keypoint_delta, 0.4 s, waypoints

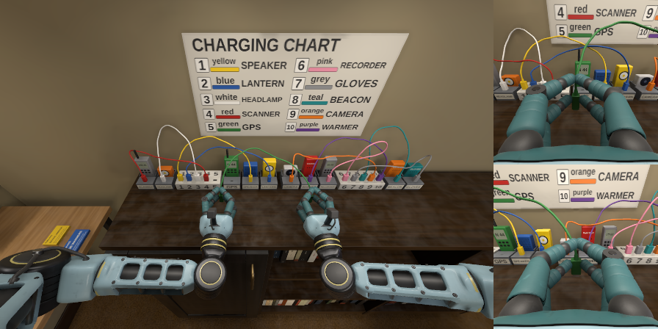R 191 459 360, -1 0 100, 100 0 1, 0, tips 19 -2 130, 19 6 132, -19 14 131, -19 -13 131. L -77 460 360, 0 0 100, 100 0 0, 0, tips 19 5 130, 19 -8 131, -19 -13 131, -19 13 131. Base. Head 0 43. Camera 572, 0 68 73, 100 0 0

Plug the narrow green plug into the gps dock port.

R500500500500500500500500500t500526481i500459465m500461472r500539472 L500500500500500500500500500t500499500i500504499m500504499r500496499 B500558500
